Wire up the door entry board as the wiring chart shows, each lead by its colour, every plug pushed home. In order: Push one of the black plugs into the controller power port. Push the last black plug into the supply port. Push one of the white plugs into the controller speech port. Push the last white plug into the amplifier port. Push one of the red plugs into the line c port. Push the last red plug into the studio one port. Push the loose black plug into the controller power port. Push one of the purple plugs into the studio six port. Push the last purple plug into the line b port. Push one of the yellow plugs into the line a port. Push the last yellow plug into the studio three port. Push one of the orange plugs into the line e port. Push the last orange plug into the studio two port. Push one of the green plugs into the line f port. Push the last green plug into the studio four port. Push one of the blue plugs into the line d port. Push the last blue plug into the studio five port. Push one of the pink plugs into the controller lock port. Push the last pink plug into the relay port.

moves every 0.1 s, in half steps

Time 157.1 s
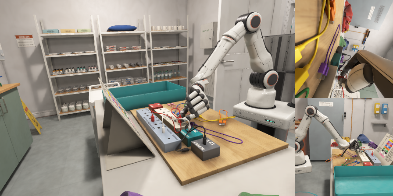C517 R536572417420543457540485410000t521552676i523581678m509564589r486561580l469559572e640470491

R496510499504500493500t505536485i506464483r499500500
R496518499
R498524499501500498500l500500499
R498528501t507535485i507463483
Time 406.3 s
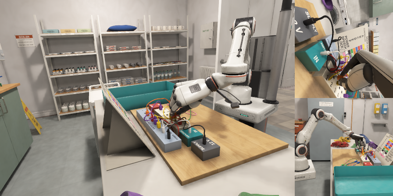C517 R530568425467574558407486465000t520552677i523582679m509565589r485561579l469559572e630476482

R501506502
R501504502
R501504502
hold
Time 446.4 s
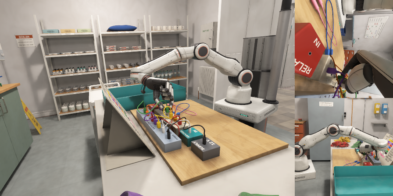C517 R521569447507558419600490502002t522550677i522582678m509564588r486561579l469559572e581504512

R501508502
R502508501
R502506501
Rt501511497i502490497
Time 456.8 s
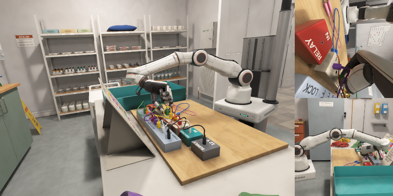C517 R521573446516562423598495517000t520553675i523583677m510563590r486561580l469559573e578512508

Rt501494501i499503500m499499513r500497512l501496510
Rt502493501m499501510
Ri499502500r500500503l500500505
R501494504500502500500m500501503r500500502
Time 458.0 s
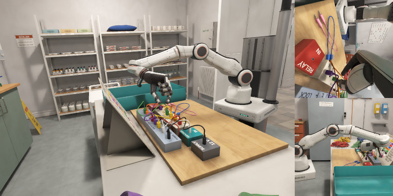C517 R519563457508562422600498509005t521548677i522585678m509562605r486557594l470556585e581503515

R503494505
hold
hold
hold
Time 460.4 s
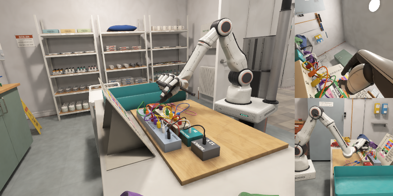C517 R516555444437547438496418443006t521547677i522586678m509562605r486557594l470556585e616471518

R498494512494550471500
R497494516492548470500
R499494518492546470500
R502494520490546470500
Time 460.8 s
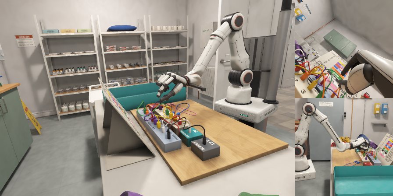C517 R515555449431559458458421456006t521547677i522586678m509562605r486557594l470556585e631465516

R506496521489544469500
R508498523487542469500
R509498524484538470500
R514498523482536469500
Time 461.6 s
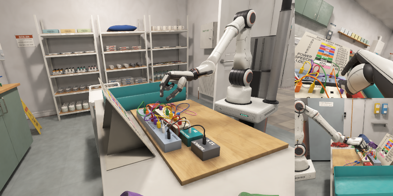C517 R523558460447580471415448511006t521547677i522586678m509562605r486557594l470556585e652461522

R526506525477526474500
R528508525479526475500
R531510528477526474500
R535514530476526476500
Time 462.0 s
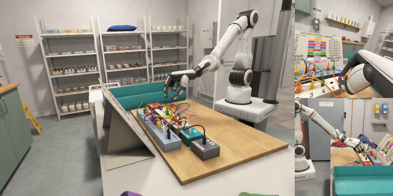C517 R530560465456583465412469536006t521547677i522586678m509562605r486557594l470556585e658461526

R539518531476526476500
R539524529478524476500
R533530523481520480500
R526536518486518483500
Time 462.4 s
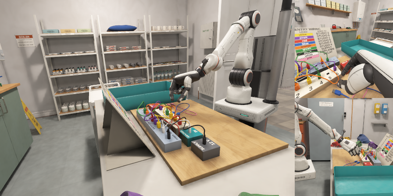C517 R539566470463583458417491555006t521547677i522586678m509562605r486557594l470556585e664461529

R515540511491512489500
R507540504495506494500
R502532501499502498500
R501522498499500498500
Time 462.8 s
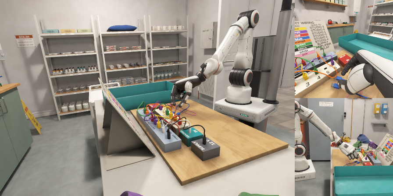C517 R541574471464582456419496558006t521547677i522586678m509562605r486557594l470556585e660461527

hold
R500502500
hold
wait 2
R487510500
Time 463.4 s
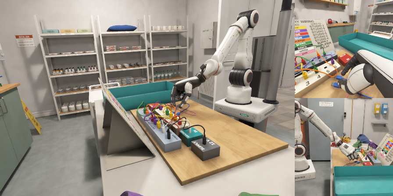C517 R541575470465583456419497558006t521547677i522586678m509562605r486557594l470556585e659461526

R475520501
R470528501500498500500
R472528502
R481526500
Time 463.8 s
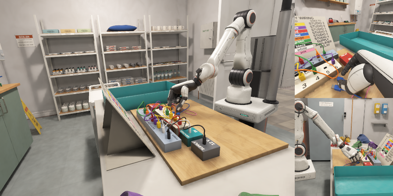C517 R536580470466583456418497557006t521547677i522586678m509562605r486557594l470556585e651461521

R494520500501500502500
R502514499
R505508497
hold
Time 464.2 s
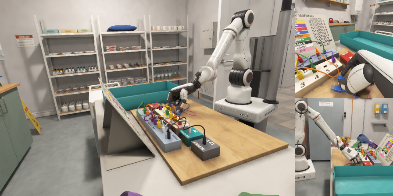C517 R534584470465583456418496557004t522549676i522586678m509562605r486557594l470556585e648461519

R502504501
Rt499500500i500498500
Rt499503500i500496500
Ri500496500
Ri500496500
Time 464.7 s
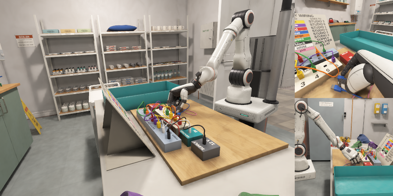C517 R534584470465583456418496557001t522550676i522583678m509562605r486557594l470556585e648461520

Ri500497499
Rt500508497i502490496m500500497r500500497l500500497
Rt501515495i503484494m500499495r500500496l501500496
Rt501518494i503484494r500500496l501501496
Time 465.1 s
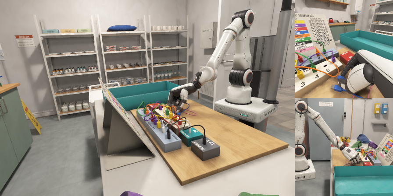C517 R535584470465583456418496557000t523550676i523581677m509562603r486557591l470556582e648461519

R499502502m500500495r500500496l501501496
R501498509t500517495m500500495r500500496l501501496
R505490516m500500496r500501496
R509476519t500514496i501488496m500500496r500501496l500501497
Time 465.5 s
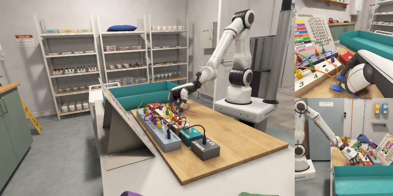C517 R535584472465583456418496557000t522551676i523581677m509562597r486557586l470557577e649461521

R511466518t501508497i501493498m500500496r499501496l500501497
R509470511t501506498i501495499m500500496r499501496l500501497
R504476507m500500496r499501497l500501497
R501486502t501508498i501492498m500501497r500502498l500501498
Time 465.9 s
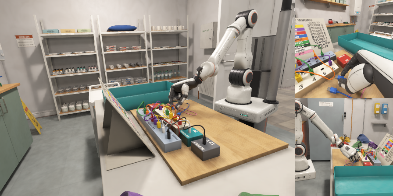C517 R537578474465583456418496557000t522551676i523582678m509562592r486558582l470558574e656461525

Rt500506499i500494498m500501497r500502498
Rm500501498
Rt501507498m500501499r499502499
R499498502
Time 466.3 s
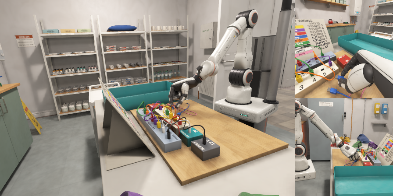C517 R537577474465583456418496557001t522551676i523582678m509564589r486560580l469559572e657461525

R498488501500498500500
R496476499504494501500
R492468493509488505500
R486462490514484509500
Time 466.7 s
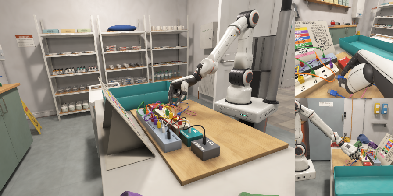C517 R536572474466584457415492553001t522551676i522582678m510564589r485561580l469559572e659461526

R482460484519476512500
R479458481524468516500t501507498i501493498
R477462480526466516500t501509497i502491497
R479464479528466519500t501511496i502489496
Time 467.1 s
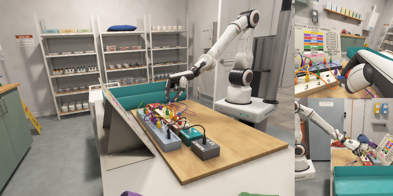C517 R532565471465587464409478534001t522551676i523582678m510564589r485561580l469559572e660461527

R485468481530466520500t501513496i502487496
R489472482530466520500t501515495i502486495
R491476483530468520500t501516495i502484494
R493480483529468521500t502516495
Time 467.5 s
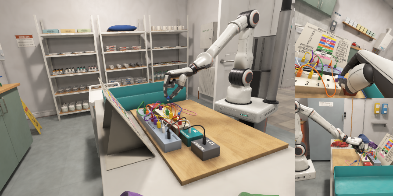C517 R528559467461589476408460502000t522552676i523581678m510564589r485561580l469559572e660461526

R495482484529470521500t502517495
R496486486528470519500
R496488484528470519500
R498490487527470521500
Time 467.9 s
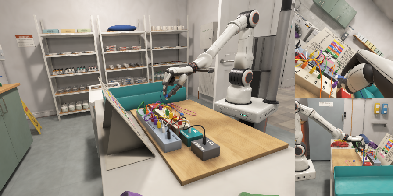C517 R526556464451586488420450467000t523552676i523581678m510564589r485561580l469559572e659461526

R498492485528470523500
R498496487527470521500
R496498486527470521500
R495498488526468523500
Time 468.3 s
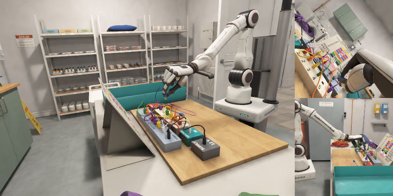C517 R524554462439579494440448439000t523552676i523581678m510564589r485561580l469559572e658461525

R498500487526466523500
R497502489525464522500
R497504489525464522500
R499506489525462522500
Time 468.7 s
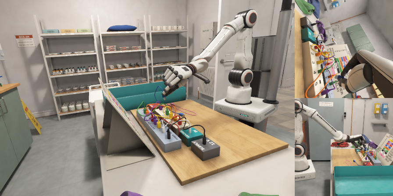C517 R522554459427568492468455417000t523552676i523581678m510564589r485561580l469559572e654461524

R499506489523460520500
R498506493523460520500
R498508493523458520500
R498510493522458517500
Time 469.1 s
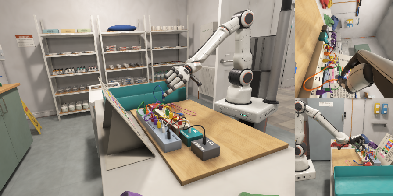C517 R522554456421558480502470405000t523552676i523581678m510564589r485561580l469559572e648461523

R499516498521460515500
R499522502519464512500
R501530502516472509500
R501534502511482505500
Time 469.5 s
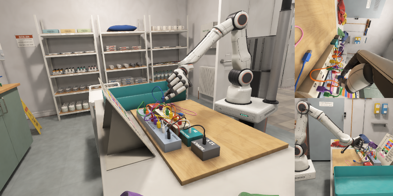C517 R522559455422553467530486406000t523552676i523581678m510564589r485561580l469559572e639462522

R501536502506488502500
R499532502502494501500
R500524500t501514496i502487496
R502518501t501508498i501492498l500500499
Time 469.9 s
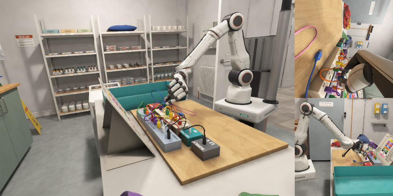C517 R522566455423553464536489407000t523552676i523581678m510564589r485561580l469559572e633464521

Rt501506498i501494498
Rt499507498i501491498
Rt499507498l501500500
hold
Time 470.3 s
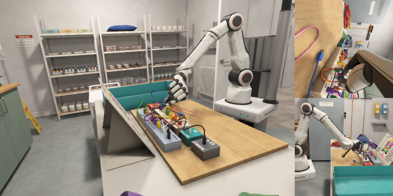C517 R522567455423553464536489407000t522551676i522582678m510564589r485561579l468559572e633464521

hold
R498502506504498501500
R499504510508498502500
R499506510508498500500
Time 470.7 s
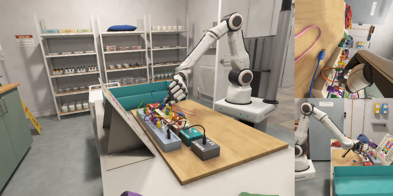C517 R521568456423554465537492407001t522551676i522581678m510564589r485561580l469559572e633464521

R500508506508496500500
R501508502
R502506501
R502506501
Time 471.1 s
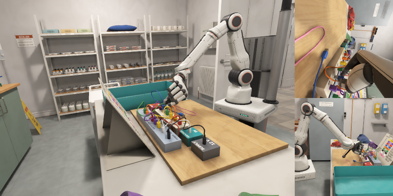C517 R521570456424555466538496408001t522551676i522581678m510564589r485561580l469559572e632464521

R502508501
R502508501
R501510502t501510498i502490497
Rt502511497i502488496
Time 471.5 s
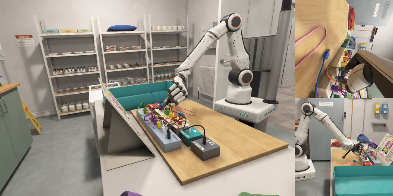C517 R522571456424555466538496408000t520551676i522582679m510564589r485561580l469559572e631465521

Rt503513496i503486495
Rt503515495i503483494
R500502500t503517495i503482494
Rt503518494i503480493
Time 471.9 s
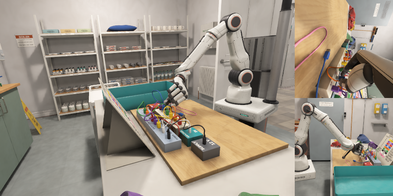C517 R522572456424555466538496408000t520553676i523582679m510564589r485561580l469559572e631465520

hold
hold
hold
R500498500
R500494500
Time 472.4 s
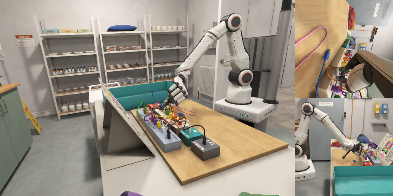C517 R522571456424555466538496408000t520553676i524582679m510564589r485561580l469559572e631465520

R501494498
R502494499t502512496i501486495r500500499
R502496499t502507498i500490497
hold
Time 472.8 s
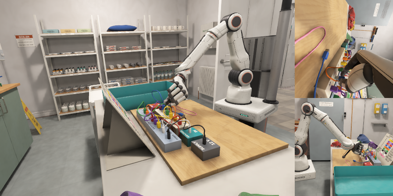C517 R522571456424555466538496408000t520552676i523581678m510564589r485561579l469559572e631464520

hold
hold
R501498502496494501500
R502500507494490500500
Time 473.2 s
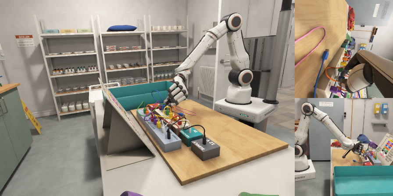C517 R522571456424555465539495408000t521552676i522582679m510564589r485561579l469559572e630465521

R500502508492488500500t501510497i502489496
R500502506491488501500t501509498i502490497
R501504504i502489497
R502506501i501490497
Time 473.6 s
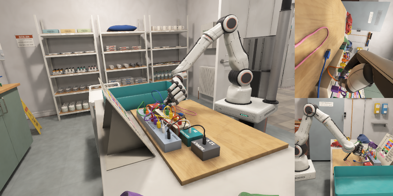C517 R522571457427552456546490412000t521552677i523582679m510564589r485561579l469559572e626466521

R500504500
R500506500
R502506501
R502504501500498500500t501505498i501495498r500500501
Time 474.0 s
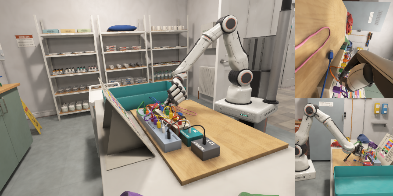C517 R522573456427552456546490412000t522557675i524575677m510564589r485561579l469559572e624467521

Rt500500501i500500502m499498517r500496515l501496513
hold
Rt500502501i500498501
Rt500504500i501494498
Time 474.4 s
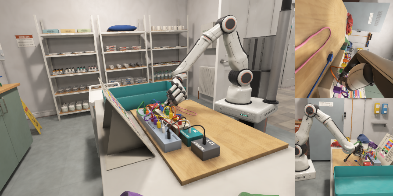C517 R522573456427552455547490412000t521556677i523576679m509562605r486557594l469555584e624467521

Rt500505500
Rt500506500l501500500
Rt500507499i500496499
Rt501509497i501492498m500500498r500500499l501500499
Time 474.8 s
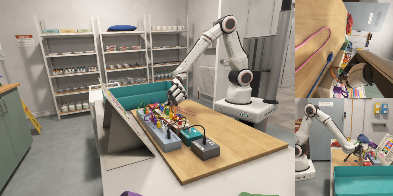C517 R522573456427552455547490412000t521559678i523576679m509562606r486557594l470555585e624467521

Rt502516494i503483494m500499495r500500496l501501496
Rt503521492i504477492
Rm500500495r500500496l501501496
Rm501500495r500500496l501501496
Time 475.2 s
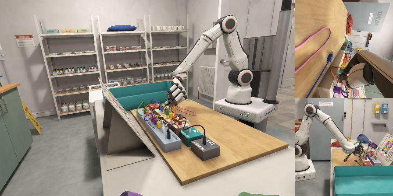C517 R522573456427552455547490412000t521559677i524573678m509561600r486557590l470556580e624467521

Rt503522492i504479492m501500496r500501496
Rt503523492m500500496r500501496l500501497
Ri502479492m500500496r500501496l500501497
Rt501524492m500500496r500501496l500501497
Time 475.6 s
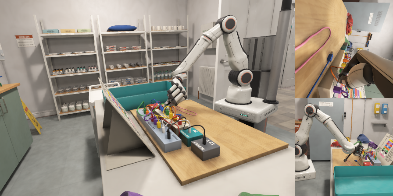C517 R522573456427552455547490412000t522557678i527572678m509562594r486558584l470558576e624467521

Rm500501496r500501496l500501497
Rm500501497r500501497
Rt503525491m500502498r500502498l500501498
Ri504479492m500502498r499502498
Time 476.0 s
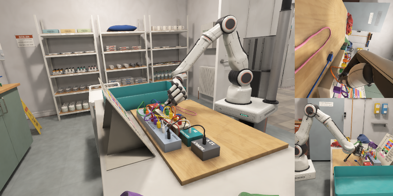C517 R522573456427552455547490412000t520558678i524572678m509563590r486560580l469559572e624467521

Rm500501499
hold
hold
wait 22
R510490507
